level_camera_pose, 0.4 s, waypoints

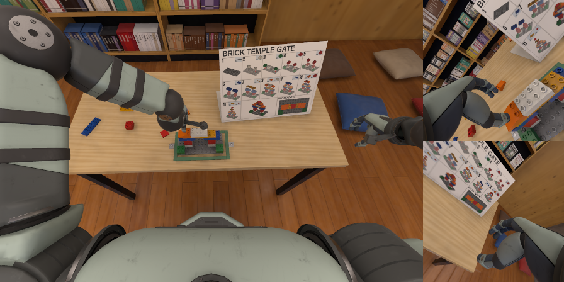R 441 484 275, -1 100 -1, 18 1 98, 44, tips 13 11 104, 20 67 105, 5 68 105, -8 34 55. L -101 565 375, 0 100 1, 9 1 -100, 45, tips 12 -10 104, 20 -68 106, 5 -68 105, -8 -35 51. Base. Head 0 62. Camera 1422, 0 88 47, 100 0 0
R610621319499600499518501598044t500500500i500500500m500500500r500500500 L475641344500600501509501400045t500500500i500500500m500500500r500500500 B500500500 E500500

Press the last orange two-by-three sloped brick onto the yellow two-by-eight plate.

R610621319500600499518501598044i500501500 L466659379500600500547500412045r500501505
